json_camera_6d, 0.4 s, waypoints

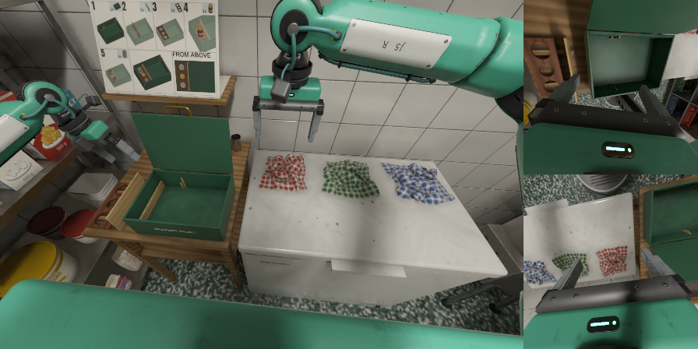R 53 -93 449, 0 66 75, -100 -7 7, 110. L -428 -52 597, 33 58 75, 92 -1 -39, 110. Base. Head 6 49. Camera 683, 0 -66 -75
{"right": {"position": [0.053, -0.093, 0.449], "rotation": [-0.098, 0.750, -0.654, -0.995, -0.074, 0.065], "gripper": 0.110}, "left": {"position": [-0.428, -0.052, 0.597], "rotation": [0.222, -0.816, 0.534, 0.919, -0.008, -0.394], "gripper": 0.110}, "base": [0.000, 0.000, 0.000], "head": [0.098, 0.852]}

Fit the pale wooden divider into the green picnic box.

{"right": {"position": [0.053, -0.093, 0.449], "rotation": [-0.099, 0.750, -0.654, -0.995, -0.075, 0.064], "gripper": 0.110}, "left": {"position": [-0.506, 0.003, 0.627], "rotation": [0.109, -0.746, 0.657, 0.994, 0.077, -0.078], "gripper": 0.110}, "base": [0.000, 0.000, 0.000], "head": [0.101, 0.851]}
